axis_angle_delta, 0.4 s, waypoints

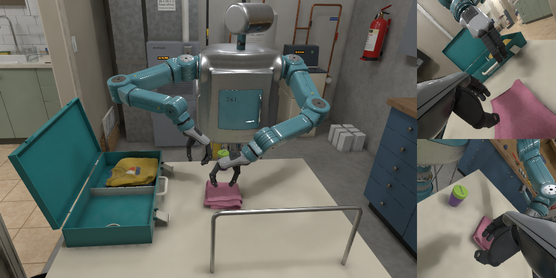R 391 -211 925, 7 -16 -99, 16 98 -14, 34, tips 15 23 124, 21 71 125, 4 71 126. L 496 -120 887, 1 -18 -98, -3 98 -18, 42, tips 15 -18 124, 21 -75 125, 4 -75 125. Base. Camera 1318 -251 1477, -89 8 -45, 8 100 1

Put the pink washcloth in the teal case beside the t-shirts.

right position: -3.4 -9.4 4.8; rotation: 0.24 -0.03 -0.97 26.7; gripper: 3.4; thumb: 0.0 0.0 0.0; index: 0.0 0.0 0.0; middle: 0.0 0.0 0.0
left position: -2.8 5.9 -2.4; rotation: -0.99 0.15 0.06 1.5; gripper: 4.2; thumb: 0.0 0.0 0.0; index: 0.0 0.0 0.0; middle: 0.0 0.0 0.0
base: 0.0 0.0 0.0
